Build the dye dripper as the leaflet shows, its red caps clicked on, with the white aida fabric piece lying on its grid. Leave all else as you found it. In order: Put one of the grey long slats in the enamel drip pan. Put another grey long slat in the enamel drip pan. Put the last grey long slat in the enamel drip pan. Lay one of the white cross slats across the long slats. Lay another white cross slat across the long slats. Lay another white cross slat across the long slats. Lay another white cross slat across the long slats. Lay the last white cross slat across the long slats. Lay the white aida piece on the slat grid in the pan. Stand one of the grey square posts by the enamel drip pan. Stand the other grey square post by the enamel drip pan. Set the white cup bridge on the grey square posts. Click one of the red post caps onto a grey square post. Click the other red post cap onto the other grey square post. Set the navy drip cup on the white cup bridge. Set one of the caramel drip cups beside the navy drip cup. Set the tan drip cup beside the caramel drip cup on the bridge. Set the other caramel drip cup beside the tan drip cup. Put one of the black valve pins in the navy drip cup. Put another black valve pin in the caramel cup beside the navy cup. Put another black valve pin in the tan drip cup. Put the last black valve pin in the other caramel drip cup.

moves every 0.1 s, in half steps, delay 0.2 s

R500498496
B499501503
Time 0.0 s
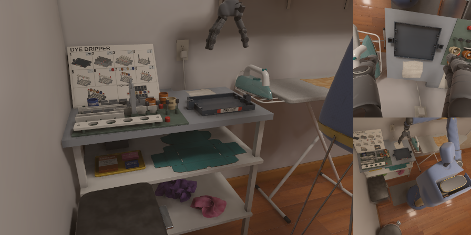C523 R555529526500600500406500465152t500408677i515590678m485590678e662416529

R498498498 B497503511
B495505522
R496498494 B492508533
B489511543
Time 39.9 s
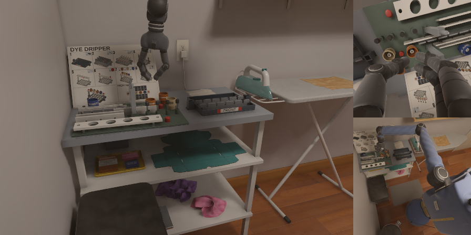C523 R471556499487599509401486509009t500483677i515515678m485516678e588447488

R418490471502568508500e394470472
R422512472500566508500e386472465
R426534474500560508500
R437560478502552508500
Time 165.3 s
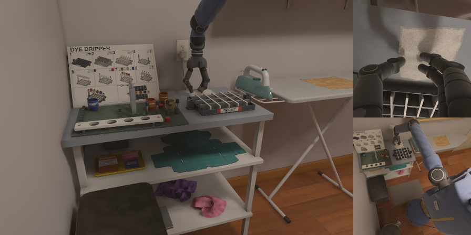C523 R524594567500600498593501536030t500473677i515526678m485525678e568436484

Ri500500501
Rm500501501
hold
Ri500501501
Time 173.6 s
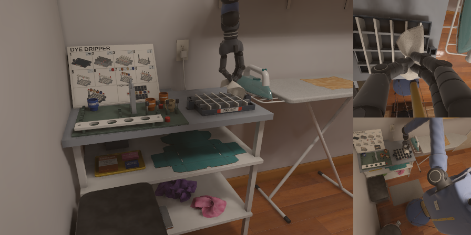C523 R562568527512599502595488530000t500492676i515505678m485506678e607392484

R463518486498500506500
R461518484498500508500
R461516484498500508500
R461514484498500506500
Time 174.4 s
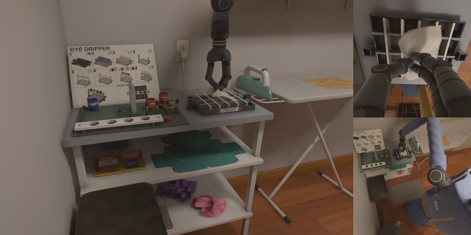C523 R545577521502600499595498530000t500492676i515505678m485506678e602401486

R502530500e472528504
R512524501e478524503
R510516499e484520503
Re488518503
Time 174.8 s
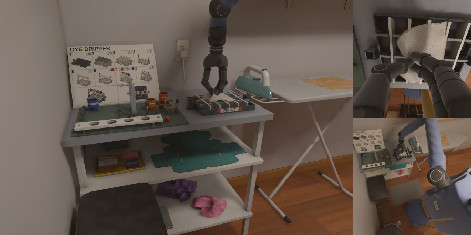C523 R542583521500600499595500530000t500492676i515505678m485506678e600405487

hold
R502498498
hold
hold
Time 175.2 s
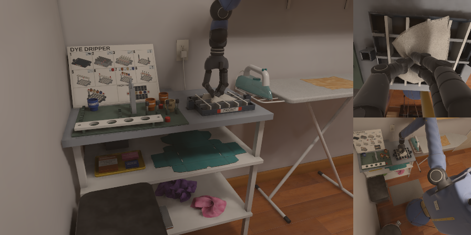C523 R543584521500600499595501530000t500492676i515505678m485506678e600407487

hold
Rt500522488i500485492m500482491
Rt500505495i500500497m500498496
Rt500486499i500516500m500515499
Rt500479501i500522501m500521500
Rt500476502i500523502m500523502
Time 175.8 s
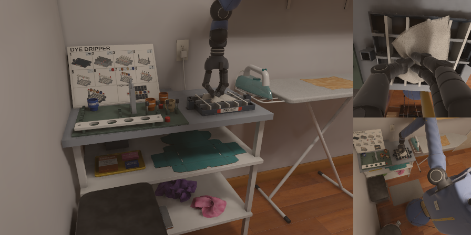C523 R543585521499600499595501530000t500492675i515507677m485507677e599407487

Rt500488501i500512501m500513501
Ri500503500m500504500
Rt500501500
hold
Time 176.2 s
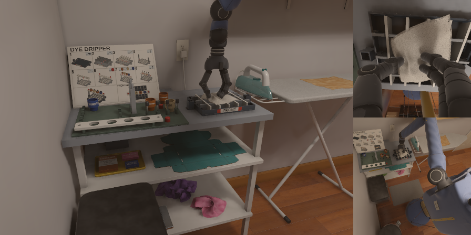C523 R543585521499600499595501530035t500471676i515528678m485528678e599407487

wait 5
R500494498
R500490498
R500482498
R494468496
R479456491
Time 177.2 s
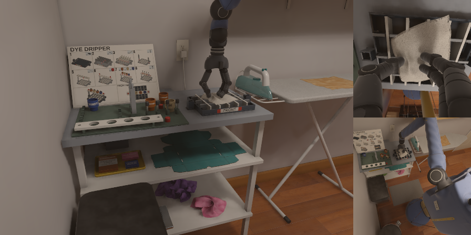C523 R543584521500600499595501530034t500471676i515528678m485528678e600406487

R459450486
R437452484500502498500e478504499
R417456481e466520502
R403460480
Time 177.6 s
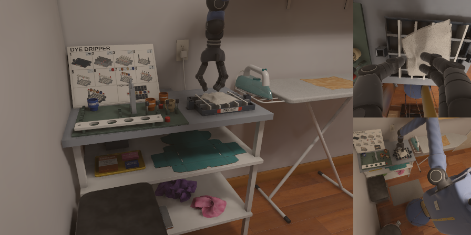C523 R536574519499600499595501530034t500471676i515528678m485528678e601402486

R401464478
R402468474
R402466476e442536499
R402464476500502498500e444544499
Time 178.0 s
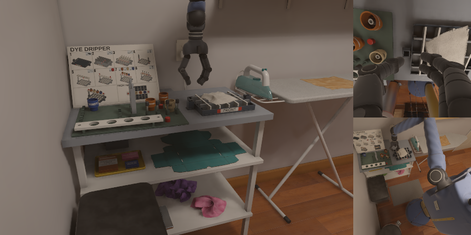C523 R516567515500600499596500529034t500471676i515528678m485528678e594404486

R403464478
R400466476
R402468476
R402466476
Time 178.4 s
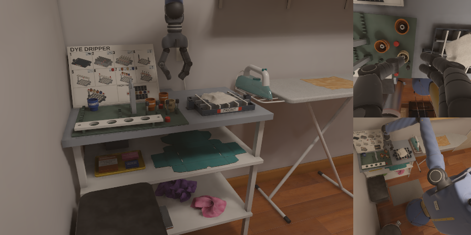C523 R494559511501600499596499528034t500471676i515528678m485528678e584410486

R403466478502502500500
R405468477
R404470475
R409486477
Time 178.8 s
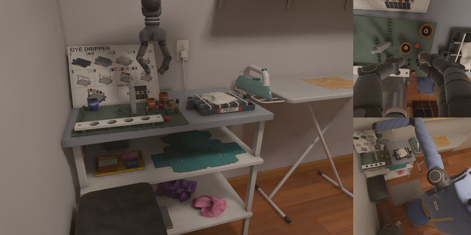C523 R472553506501600499596499527034t500471676i515528678m485528678e571418484

R413512479
R433534484502500498500
R461548488
R486546495
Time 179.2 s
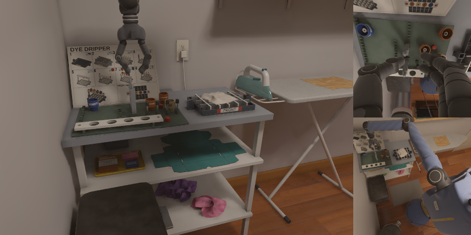C523 R452552502502600499596499527034t500471676i515528678m485528678e555430480

R500532498
R504516498
hold
R504498500
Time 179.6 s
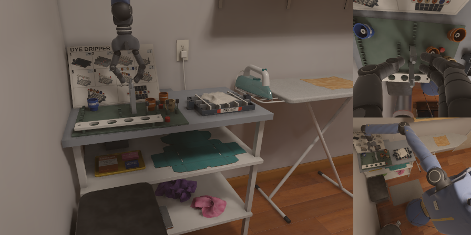C523 R448562501503600499596498527034t500471676i515528678m485528678e548438476

hold
hold
R502496498
hold
R506494498
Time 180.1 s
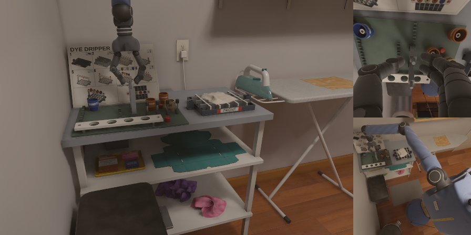C523 R448562501502600500596498527034t500471676i515528678m485528678e547438476

hold
hold
hold
R502506498t500504500i500496500m500496500
R502516498500502502500t500503499i500497499m500498499
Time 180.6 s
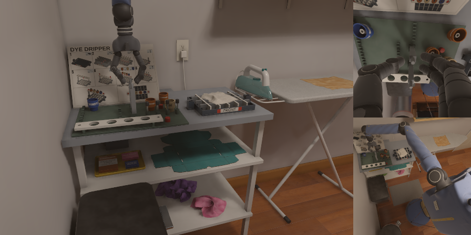C523 R449562501502600500596498527034t500471676i515528678m485528678e548438476

R504526500500504502500t500511497i500491498m500492498
R504528502t500502500i500498500m500499500
R504520500500502500500t500508498i500494499m500494499
R504510500t500496502i500502501m500501501
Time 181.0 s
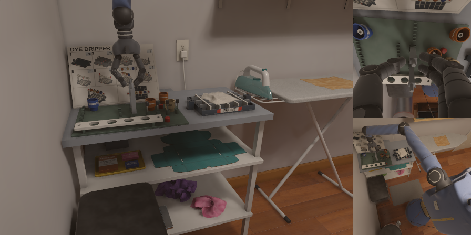C523 R449566501502600499597498526026t500476676i515524677m485525677e547439476

Ri500502501m500501501
R504498498500500502500
hold
hold
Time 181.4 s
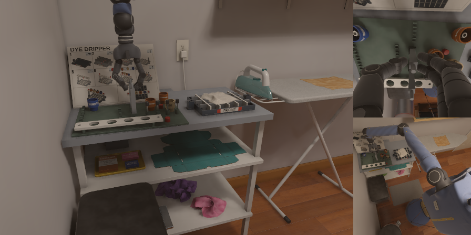C523 R449570502502600499597498525022t500477676i515522678m485522677e546441475

R502496498t500504500i500496500m500496500
Rt500505500i500495500
Rt500505500i500495500m500495500
Rt500505500i500495500m500495500
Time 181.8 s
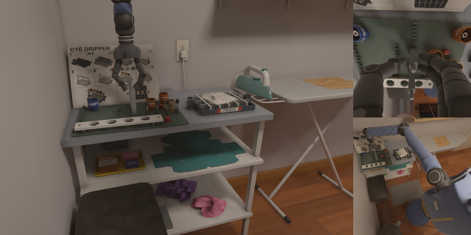C523 R449570501501600499597499525024t500476677i515523678m485523678e546441475

Rt500505500i500495500m500495500
Rt500505500i500495500m500495500
Rt500502499i500498499m500499499
Rt500505497i500496498m500497498
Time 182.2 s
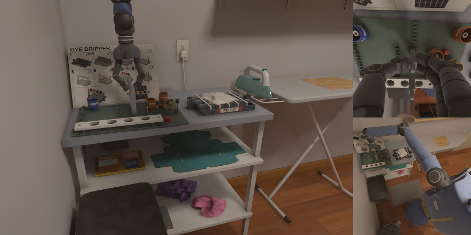C523 R449570501501600499597499525013t500481677i515517679m485517678e546441475

Rt500509496i500493497m500494498
Rt500510496i500492497m500493498
hold
Ri500492497
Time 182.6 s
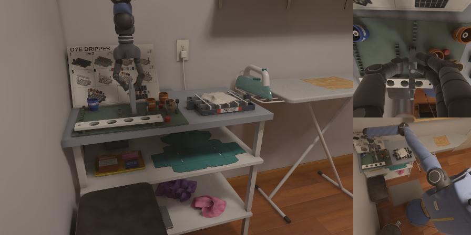C523 R449570501501600499597499525011t500482676i515517678m485516678e546441475

R504492498
R504484498
R504474498
R504458500
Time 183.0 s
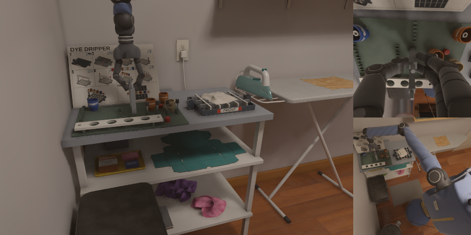C523 R449570501501600499597499525010t500483676i515516678m485516678e546440475

R510442501
R528430502
R550430505
R573440510500498500500e553456523
